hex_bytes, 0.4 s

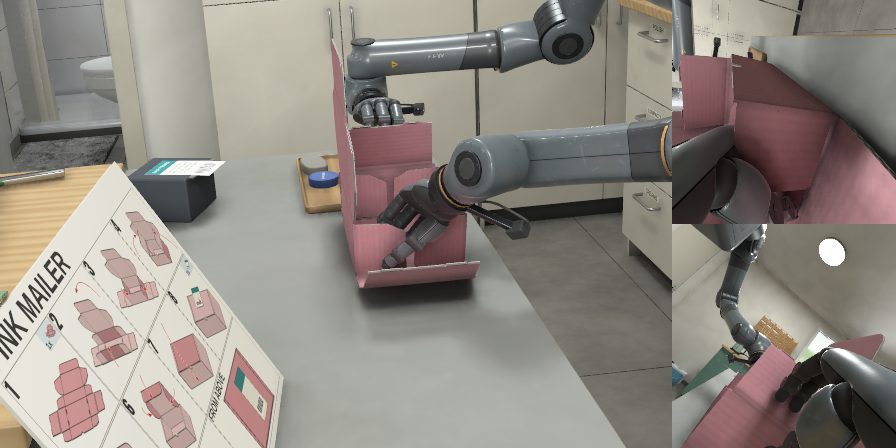R 57 451 1514, 4 67 -75, 6 -75 -66, 45, tips 17 16 123, 26 77 125, 6 77 124, -15 78 121. L 39 519 1257, -67 75 -1, 3 1 -100, 0, tips 15 -38 123, 24 -51 125, 6 -51 123, -13 -50 121. Base. Camera 1321, -2 35 94, 100 7 0

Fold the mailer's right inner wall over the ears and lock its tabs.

8078D391486C7F1807871800800800800800800800800800800800800800800800800800800FEE800800800800800800800800800800800800800800800
